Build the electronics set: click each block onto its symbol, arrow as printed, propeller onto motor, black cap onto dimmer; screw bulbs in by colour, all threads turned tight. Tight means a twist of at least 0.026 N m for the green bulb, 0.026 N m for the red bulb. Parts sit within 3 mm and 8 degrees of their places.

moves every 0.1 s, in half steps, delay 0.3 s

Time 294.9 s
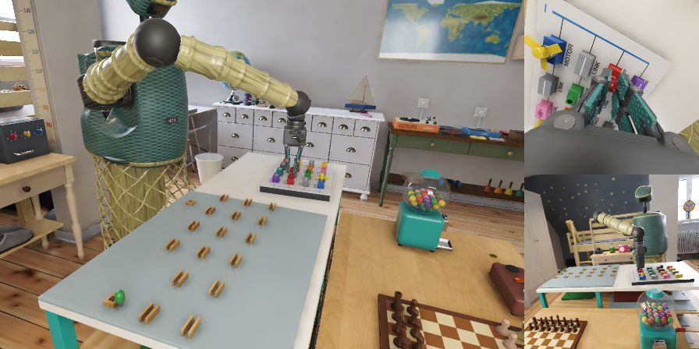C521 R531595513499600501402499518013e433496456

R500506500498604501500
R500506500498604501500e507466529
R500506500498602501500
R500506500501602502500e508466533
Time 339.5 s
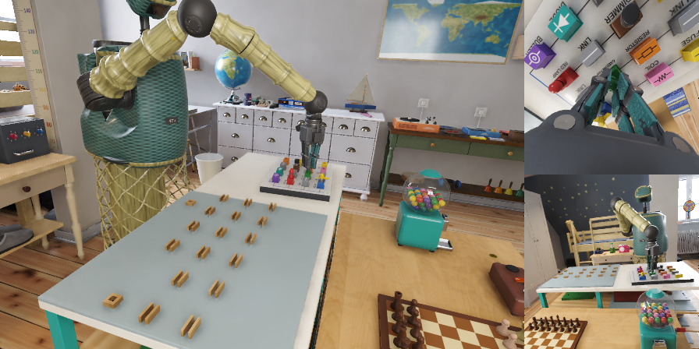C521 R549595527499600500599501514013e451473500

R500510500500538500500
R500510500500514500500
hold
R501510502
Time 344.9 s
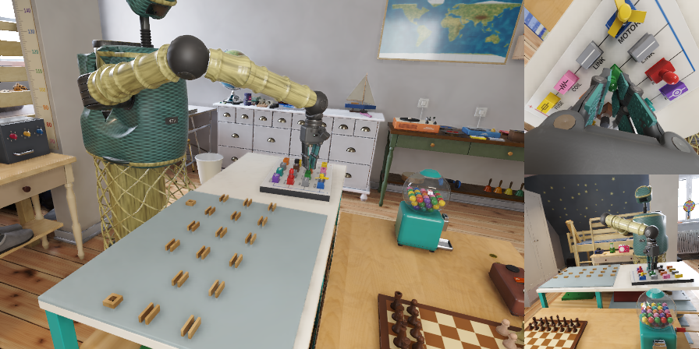C521 R549595528499600501400499493013e449503472

R500508500500604500500e502472518
R500508500500604500500e503470522
R500508500498602501500e504470526
R500508500498602501500e505470528
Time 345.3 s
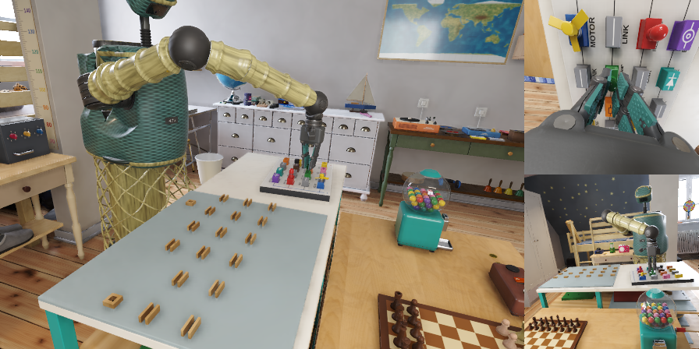C521 R549595528499600501417499556013e449498474

R500508500500604500500e505468528
R500508500498604501500e504466532
R500508500498602501500e505466536
R500508500498602501500e504468539
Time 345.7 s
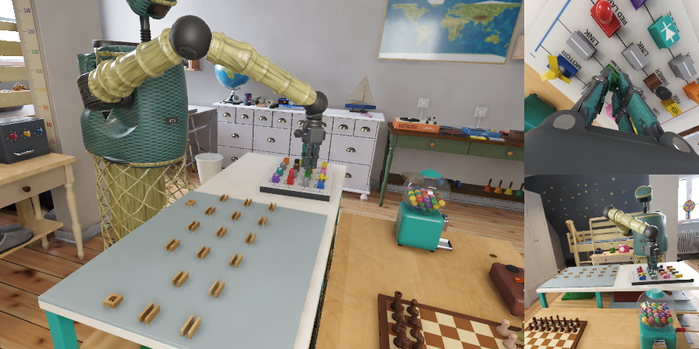C521 R549595527499600501480499598013e450491479

R500508500498602501500e505466542
R500508500498602501500e506466546
R500508500498604501500e507466548
R500508500498604501500e506468551
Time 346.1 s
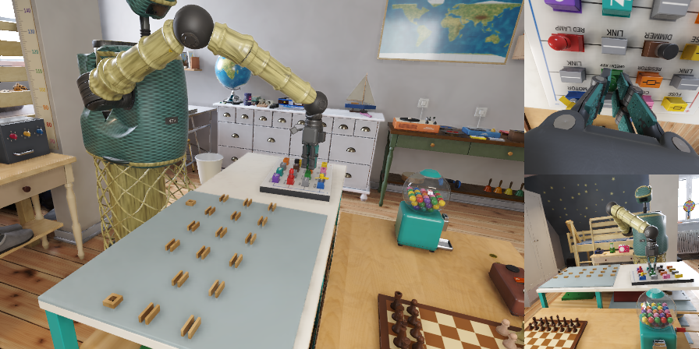C521 R549595527499600501554500584013e450483486

R500508500498602501500e507470554
R500508500498600501500e507472556
R500508500498586501500e507478550
R500508500498566501500
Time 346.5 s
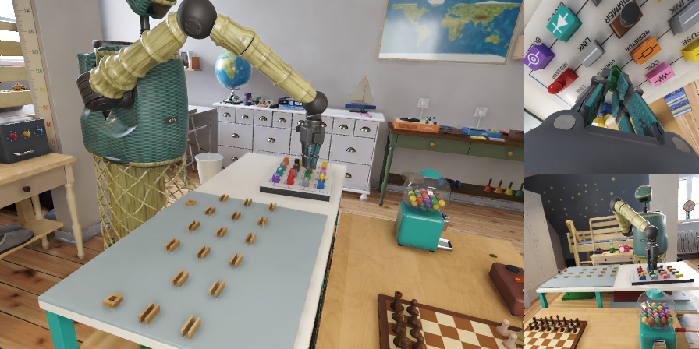C521 R549595527499600501597501523013e451476496

R501508502500538500500
hold
hold
R501504502500500500513
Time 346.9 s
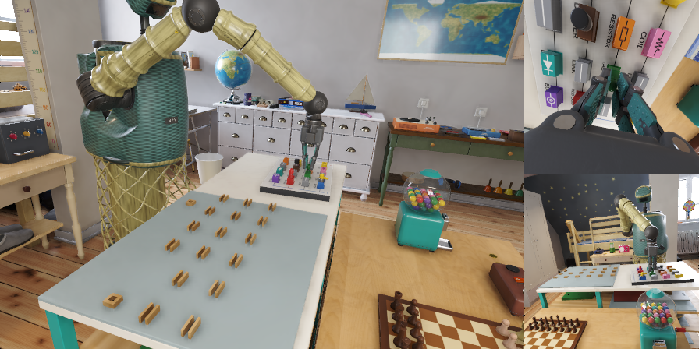C521 R549595527499600500595501467013e452471506

R501502502501496502500
R500500500501474502500
R500498500500448500500
R497498499500424500500e494520456
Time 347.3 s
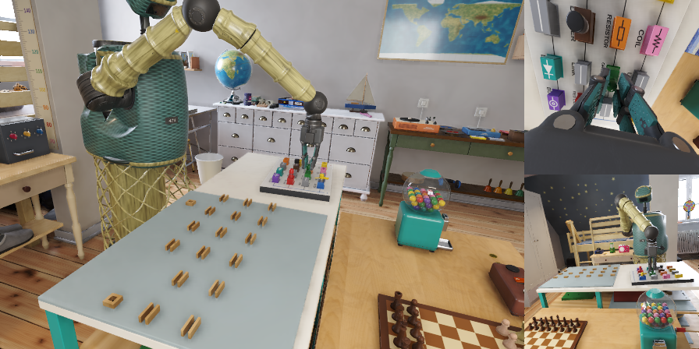C521 R549596528499600501594501465025e452470507

R499498498500408500500
R501500497500400500500e495532445
R500500500500398500500
R500502500502398499500e495536451
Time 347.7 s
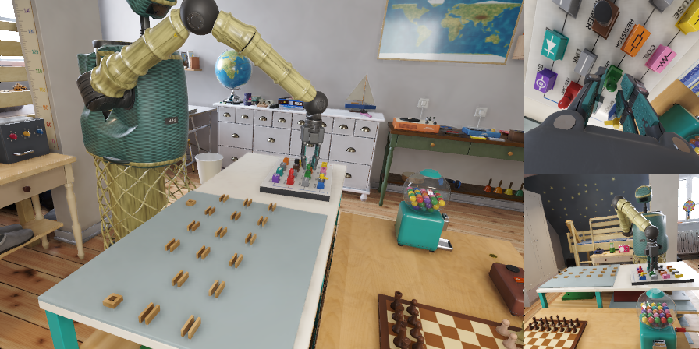C521 R549595527499600500598501518026e451474499

R501502502502398499500
R500500500500398500500e497538457
R501500502500398500500
R500500500500400500500e499538465
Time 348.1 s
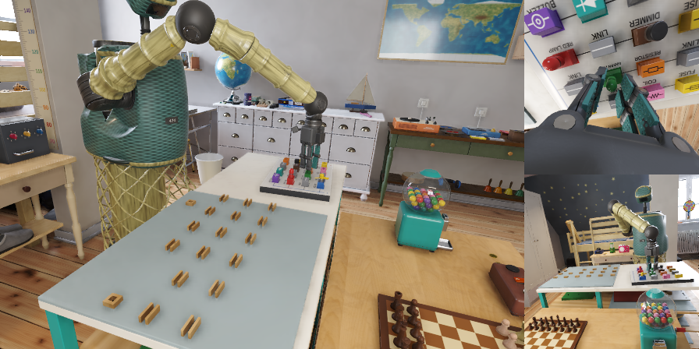C521 R549596527499600501566500576027e450480491

R500500500500400500500
R500500500500398500500e499538469
R501500502500398500500
R499502503501398502500e498536475
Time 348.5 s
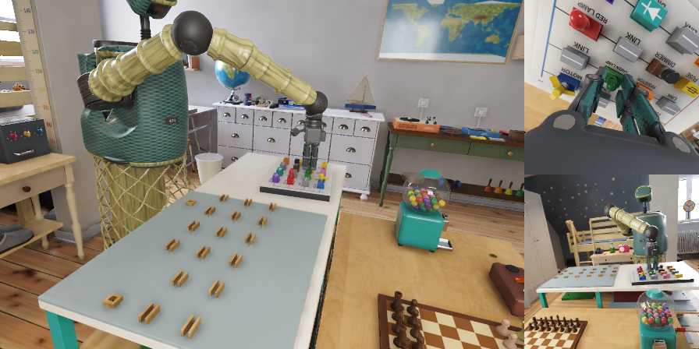C521 R549596527499600500486499599026e450489480

R500500500500398500500
R500500500500398500500e498532480
R499500503500398500500
R499500503501398502500e499530484
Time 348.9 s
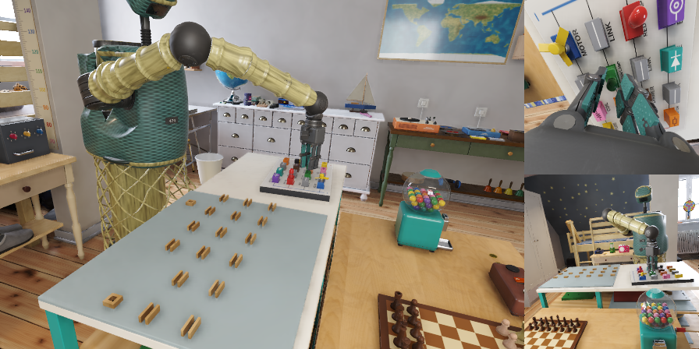C521 R549595527499600500421499561027e449497475

R501500502502398499500
R499502498502398499500e498532482
R500500500500398500500
R499500503500398500500e501528489
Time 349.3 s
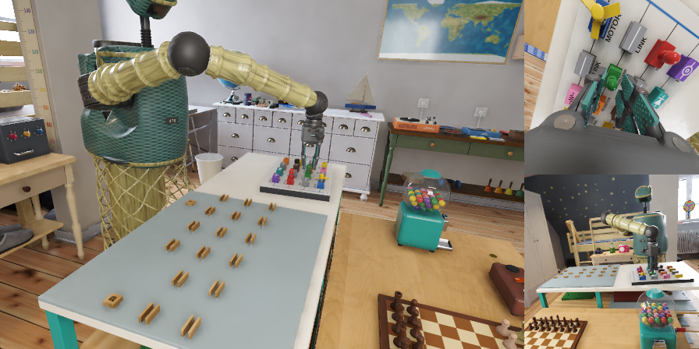C521 R549595528499600500400499498026e449502472

R499498503500398500500
R499500498500398500500e498526488
R499500498500402500500
R500502500500416500500e499522492
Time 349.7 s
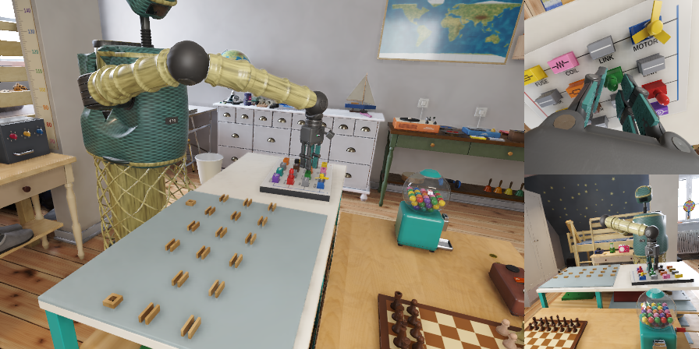C521 R549595528499600501430500429026e449508469

R498500501500434500483
R500500500500464500500
R500498500500488500500
hold
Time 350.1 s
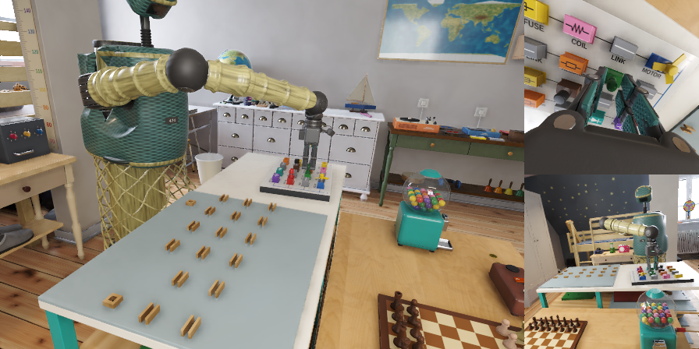C521 R549596527499600500495500400022e448513467

hold
hold
R501500502500526500500
R501500502500554500500e501494504
R501502502500578500500
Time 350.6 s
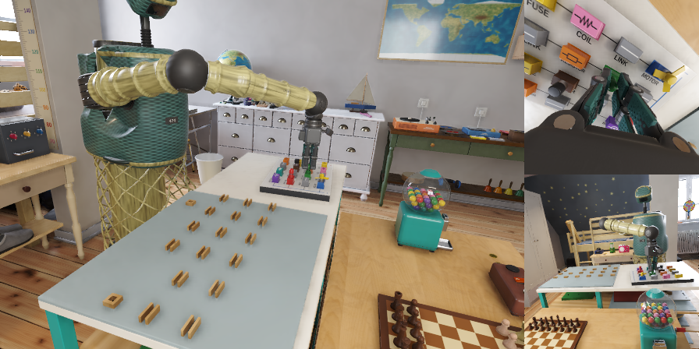C521 R549596527499600500500500400014e449513467

R501504502502594499500e502486506
R501506502499600498500
R503506501499602498500e501482508
R503506501500602500500
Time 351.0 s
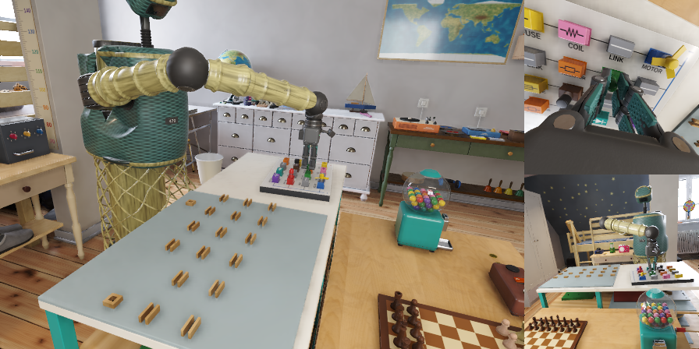C521 R549596527498600500465499406014e449511468

R503506501500602500500e501480510
R501506502500602500500
R501506502500606500500e502476514
R501506502500606500500
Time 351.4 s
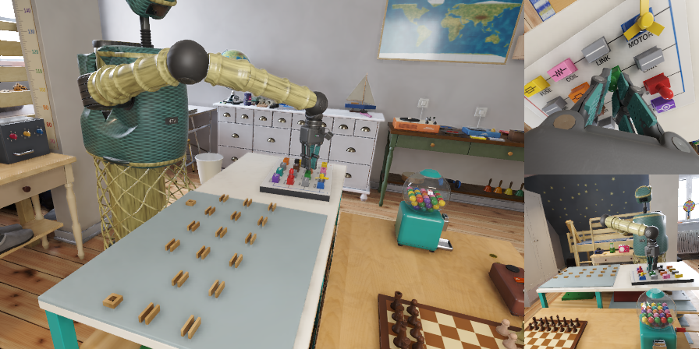C521 R549596527498600500410499456014e449506470

R501506502498606501500e504474520
R501506502498606501500
R501506502499604498500e502472518
R500506500499606498500
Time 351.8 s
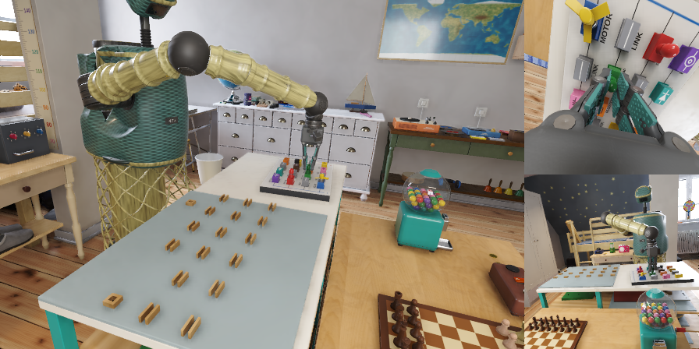C521 R549596527499600501405499530014e449500473

R500506500500606500500e504470526
R502506499501606502500
R500504500500606500500e505468530
R500504500498606501500
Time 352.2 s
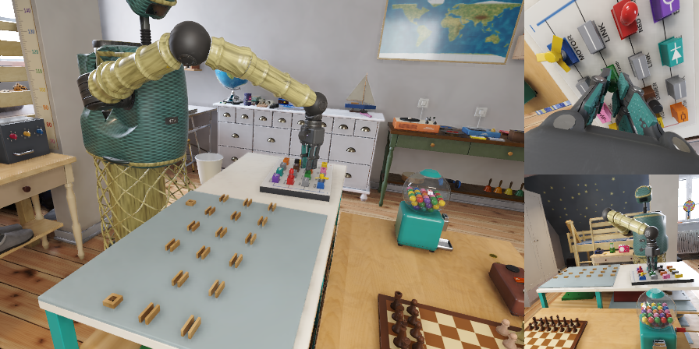C521 R549596527500600501452499588014e449494477

R500504500498606501500e505466536
R500504500498606501500
R500504500499604498500e503464541
R500504500500606500500
